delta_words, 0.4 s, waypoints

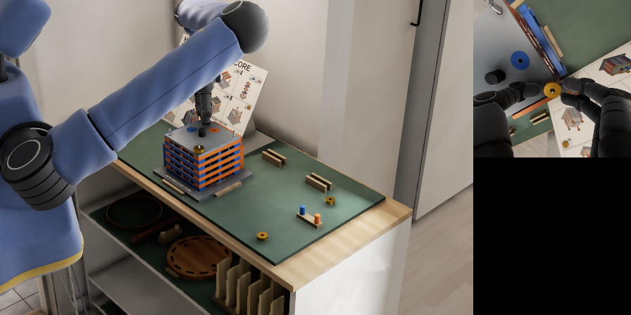R -94 1088 2011, 1 100 0, -11 0 99, 34, tips 0 -30 159, 15 27 160, -15 26 160. Camera 1247, 0 52 85, 100 0 0

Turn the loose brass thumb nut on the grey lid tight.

R right 1 up 1 away 1 ccw 47 close 1t500502500i500501500m500501500
